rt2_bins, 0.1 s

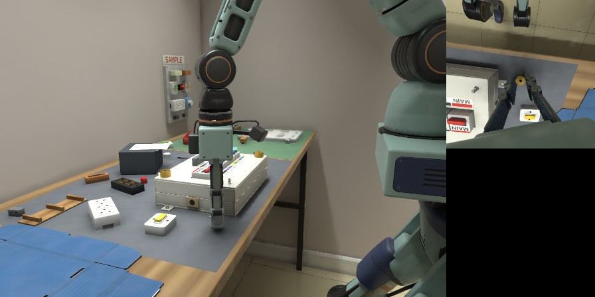R 392 156 811, 0 0 -100, -38 93 0, 23. Base. Camera 157 722 1093, 35 -91 -23, -93 -36 -2

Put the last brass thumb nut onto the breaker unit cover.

0 128 128 138 128 128 132 232 128 128 128
